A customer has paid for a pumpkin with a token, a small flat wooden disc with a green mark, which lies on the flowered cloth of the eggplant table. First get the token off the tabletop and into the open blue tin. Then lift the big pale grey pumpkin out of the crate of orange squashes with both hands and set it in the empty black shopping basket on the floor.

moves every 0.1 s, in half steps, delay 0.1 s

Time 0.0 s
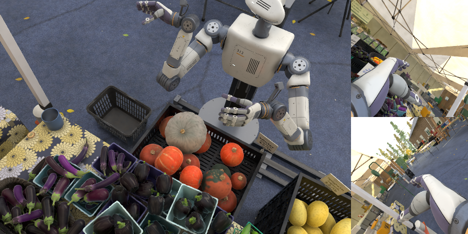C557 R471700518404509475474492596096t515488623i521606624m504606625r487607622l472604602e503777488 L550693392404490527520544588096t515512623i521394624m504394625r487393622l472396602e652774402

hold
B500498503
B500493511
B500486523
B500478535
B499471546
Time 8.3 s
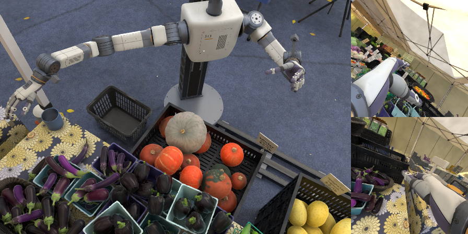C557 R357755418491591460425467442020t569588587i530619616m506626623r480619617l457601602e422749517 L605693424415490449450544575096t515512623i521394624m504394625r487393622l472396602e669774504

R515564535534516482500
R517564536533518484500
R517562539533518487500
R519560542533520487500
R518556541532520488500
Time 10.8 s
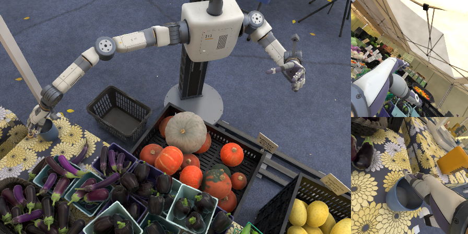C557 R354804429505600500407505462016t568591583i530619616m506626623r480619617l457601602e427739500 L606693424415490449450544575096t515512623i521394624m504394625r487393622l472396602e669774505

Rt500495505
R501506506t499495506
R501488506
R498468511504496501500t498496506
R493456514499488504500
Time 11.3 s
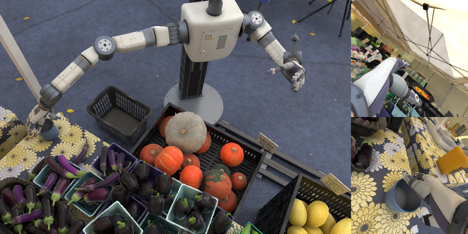C557 R353801430505600501408505462021t567586588i530619616m506626623r480619617l457601602e426739503 L605693423415490449450544575096t515512623i521394624m504394625r487393622l472396602e669774504

R485454519493480507500t501500500
R479466520489474509500t502502498
R474480521488472511500t502502497
R472482522488472511500
R471480524488472511500
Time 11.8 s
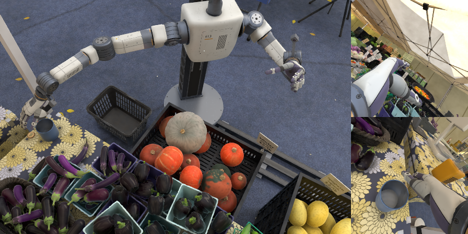C557 R347793435498600492418494443020t569588587i530619616m506626623r480619617l457601602e422753514 L605693423415490449450544575096t515512623i521394624m504394625r487393622l472396602e669774504

R474480523488474511500
R476484520488476511500
R480488515492482509500
R486492510494488505500
hold
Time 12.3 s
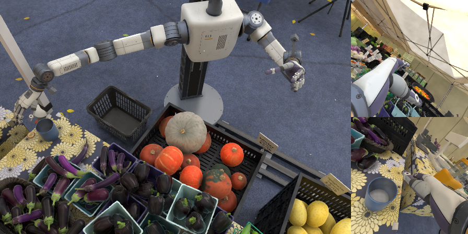C557 R342789439493598483430483430020t569588587i530619616m506626623r480619617l457601602e423758517 L605693424415490449450544575096t515512623i521394624m504394625r487393622l472396602e669774504

hold
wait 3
Rt499502498i500504498m500502499
Rt495507496i499511494m499510495r500505497l500502499
Rt495510492i497519487m499516490r501511493l501508495
Rt492511491i496515489m499521484r502517489l503512493
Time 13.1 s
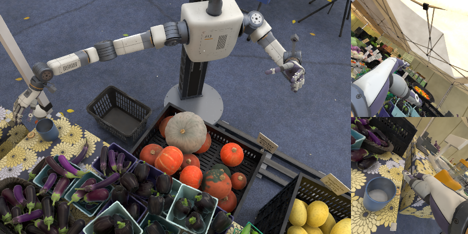C557 R342789439493598482431482430023t567591584i530626612m505632620r480622616l457602601e423758518 L605693424415490449450544575096t515512623i521394624m504394625r487393622l472396602e669774504

Rt492509492i497510492r502520484l503515489
Rt491507496i499507493l503510492
Rt494503499i500505494m500505495r501505495l502508493
Rt497499503i501499500m500494505r500498502l501505496
Rt497492510i502487511m500448522r502471519l501495505
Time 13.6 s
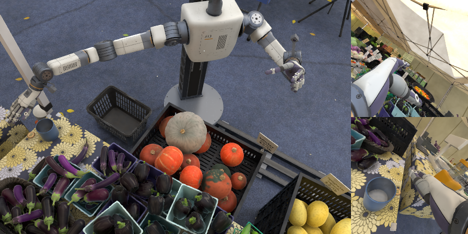C557 R342789439493598482431482430028t557603575i527642599m505651605r482643600l460618590e423758517 L605693424415490449450544575096t515512623i521394624m504394625r487393622l472396602e669774504

Rt492485515i502480517m500400502r505420514l506455517
Rt482480515i502477517m501402459r507399473l515421495
Rt481484509i501484510m501440442r506427440l516427462
Rt486489506l516464450
Rt494495501i500492504m500498486l506494469
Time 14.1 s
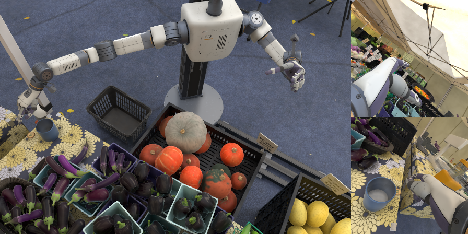C557 R342789439493598482431482430000t539584593i529618618m506541582r490538585l472543587e423758518 L605693424415490449450544575096t515512623i521394624m504394625r487393622l472396602e669774504

Rt499497500m500500493r500501494l499501492
R500504500t500498500m500501495r500501498l500500497
R498516503499494504500t500499500m500501496
R497530505500486510500
R494546508500480514500
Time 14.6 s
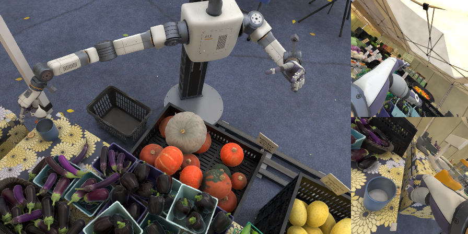C557 R341791439491598482433481428000t533578594i529610622m506540564r491538559l478537555e423760518 L605693424415490449450544575096t515512623i521394624m504394625r487393622l472396602e669774504

R492554509499478519500
R492560509498478518500
R494562508498482513500
R498562503499488509500
R502560501
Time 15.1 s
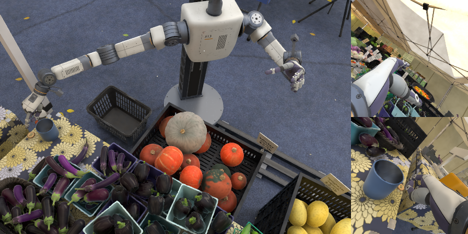C557 R339805441482596479450472418000t533578594i529610622m506540564r491538559l478537554e425769519 L605693424415490449450544575096t515512623i521394624m504394625r487393622l472396602e669774504

R501554498
R501544498
R500528500
hold
R500498500
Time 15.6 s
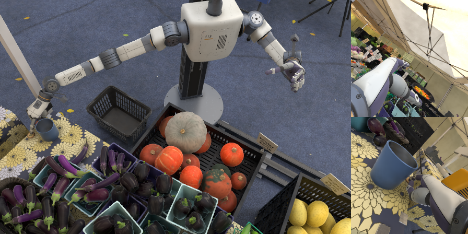C557 R339815441481596478451471418000t533578594i529610622m506540564r491538559l478537554e427772517 L605693424415490449450544575096t515512623i521394624m504394625r487393622l472396602e669774504

hold
hold
R500504500
R500508500
R500512500
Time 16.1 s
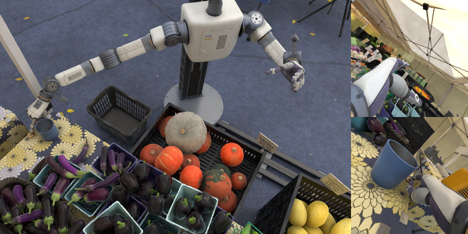C557 R340816441481596478451471418000t533578594i529610622m506540564r491538559l478537554e427772517 L605693424415490449450544575096t515512623i521394624m504394625r487393622l472396602e669774504

R500514500
R502514504i499500500
R504512508
R509508516
R515506525i500496501
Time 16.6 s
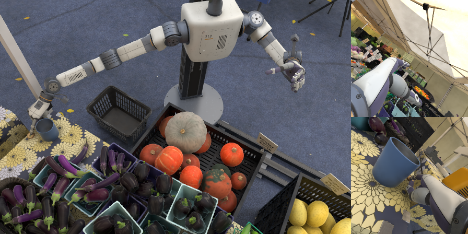C557 R340817441480595477451470418000t533578594i529614620m506540564r491538559l478537554e427773517 L605693424415490449450544575096t515512623i521394624m504394625r487393622l472396602e669774504

R520506531504502498500i500495502
R524508536502504497500i500494502
R527508535502506497500
R529508535502508497500i500492503
R529508532503508495500
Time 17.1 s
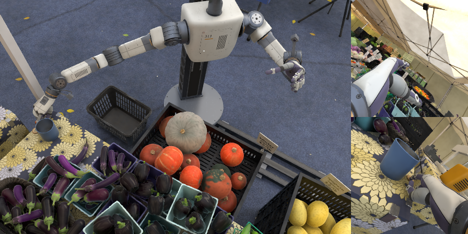C557 R346817449480596478448471420000t533578594i529614620m506540564r491538559l478537554e429781533 L605693424415490449450544575096t515512623i521394624m504394625r487393622l472396602e669774504

R530508530503510495500i500492503
R532508527505512493500i500491503
R536508525505514493500i500490503
R537508521504516491500
R539508517504518491500i499491503
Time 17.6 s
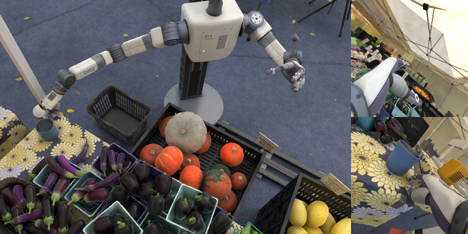C557 R354817455481596480440473425000t533578594i529611620m506540564r491538559l478537554e431785542 L606693424415490449450544575096t515512623i521394624m504394625r487393622l472396602e669774504

R540508516505518489500i499491503
R543506512505520489500i499491504
R540506508505520489500i499490504
R541506504505522489500
R535506502506518492500
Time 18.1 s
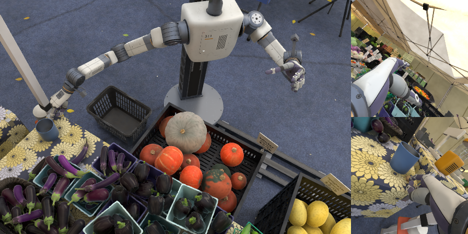C557 R365815458486598484425478437000t533578594i529609622m506540564r491538559l478537554e436791548 L606693424415490449450544575096t515512623i521394624m504394625r487393622l472396602e669774504

R528508502506514492500
R519508501505510493500
Ri500493502
Ri500494502
hold
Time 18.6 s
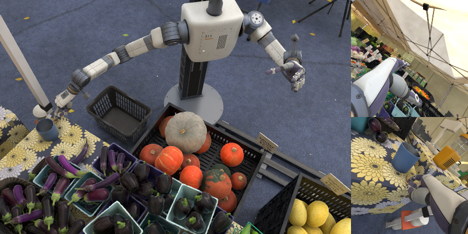C557 R369815458487598485420481443000t533578594i529607622m506540564r491538559l478537554e437793547 L606693424415490449450544575096t515512623i521394624m504394625r487393622l472396602e669774504

Ri499495501
R498500499501500498500i499496501
R500492500502500497500
R500482500505500496500
R502470501i500499500
R500466500i500503499
R500476500i500505498
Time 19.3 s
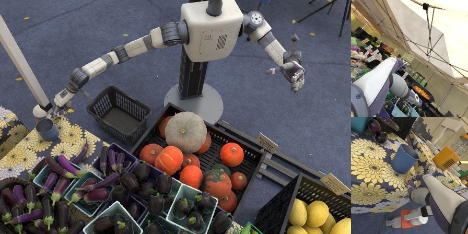C557 R369811458488598487420483443000t533578594i528604623m506540564r491538559l478537554e435791547 L605693424415490449450544575096t515512623i521394624m504394625r487393622l472396602e669774504

Ri500505499
hold
hold
Rt500498502
Rt498484517i496499501m500501502
Rt494457530i492498502m500501505r500500502l500501501
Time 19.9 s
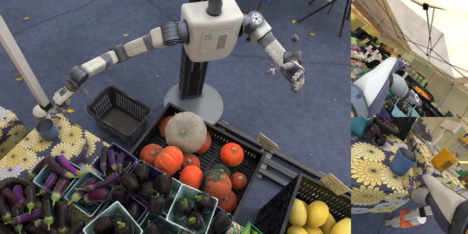C557 R369809458488599487420483443000t533578595i528610622m506540564r491538559l478537554e435790546 L605693424415490449450544575096t515512623i521394624m504394625r487393622l472396602e669774504

Rt489431529i489496502m501502507r500501505l501500501
Rt486427513m501501506l501501504
Rt487447500i494497501m501502505r500501504l501501504
Rt492472495m500502504r499501503
Rr500501501l500501502
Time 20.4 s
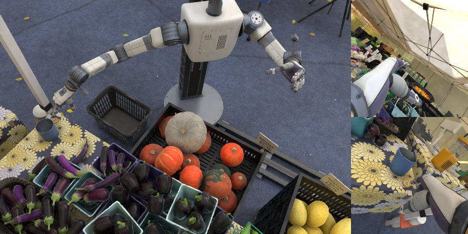C557 R369809458488599487420483443065t517494625i516606624m507542572r491539564l479538558e435790546 L605693424415490449450544575096t515512623i521394624m504394625r487393622l472396602e669774504

Rr500501501
Rr500501501
hold
R498500499500502500500t500512502i500488502
R495500494501510498500t500517501i500484500
R490500486501518496500t500515499i500485497
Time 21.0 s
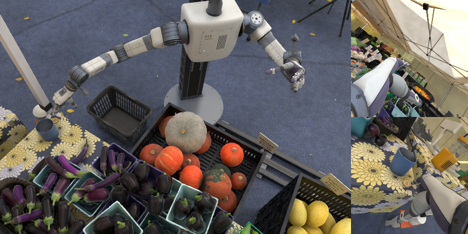C557 R369809458488599488419483443063t515493624i515599625m506544574r490540566l479539560e435790545 L605693424415490449450544575096t515512623i521394624m504394625r487393622l472396602e669774504

R486500481502524494500t499510494i500489489
R484498481505526493500t500510487i501489483
R484498481506528492500t501513489i500492494
R484500481505528493500t501517496i501487498m500500498r500500498l500500498
R485500480505528493500t500502495i500499497m499500500r499500500l501500500
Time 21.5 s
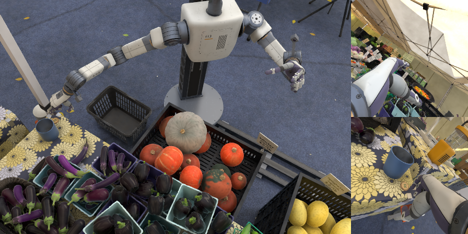C557 R366808454492599493408490462031t516515613i515579612m506544574r490540566l479539560e431786535 L605693424415490449450544575096t515512623i521394624m504394625r487393622l472396602e669774504

R485500480505526493500t499498495m500500501r500500501
R485498480505526493500t500494494m500500501r500500501l500500501
R484500481505528493500t500498497e485464458
R482500480503528492500
R484502481503526492500
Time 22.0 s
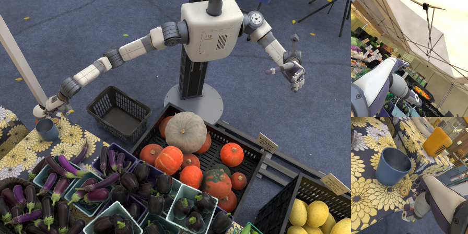C557 R362809449497600498401497485030t516516607i516578608m506544574r490540566l478539560e428778524 L605693424415490449450544575096t515512623i521394624m504394625r487393622l472396602e669774504

R485508483503522495500
R487516484502516497500
hold
R498506496500502500500
hold
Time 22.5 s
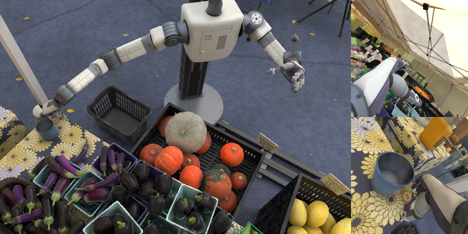C557 R359811445501600500400501499030t516516607i516578608m506544574r490540566l478539560e427773517 L605693423415490449450544575096t515512623i521394624m504394625r487393622l472396602e669774504

R500500500
hold
R500502500
R500506500
R500508500
R500510500
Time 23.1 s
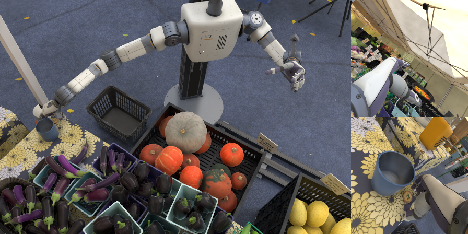C557 R359812445500600500400500499030t516516607i516578608m506544574r490540566l478539560e427774517 L605693424415490449450544575096t515512623i521394624m504394625r487393622l472396602e669774504

R500510500
R499510502
R498510503
R498510503
R496512502
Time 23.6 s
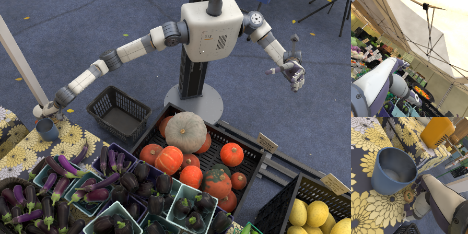C557 R359814446500600500400500499030t516516607i516578608m506544574r490540566l478539560e427774517 L605693424415490449450544575096t515512623i521394624m504394625r487393622l472396602e669774504

R495512504
R495510504
R497510505
R500500500i500501500
hold
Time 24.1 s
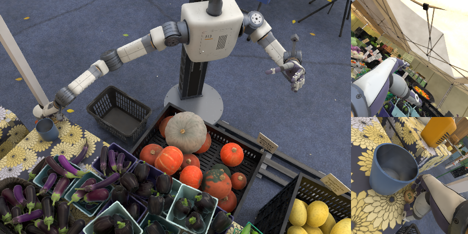C557 R358816446500600500400500499030t516516607i516578608m506544574r490540566l478539560e428775517 L606693424415490449450544575096t515512623i521394624m504394625r487393622l472396602e669774504

Rt500499500
hold
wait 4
R500502500t500505499i500495500
hold
R500504500i501495500
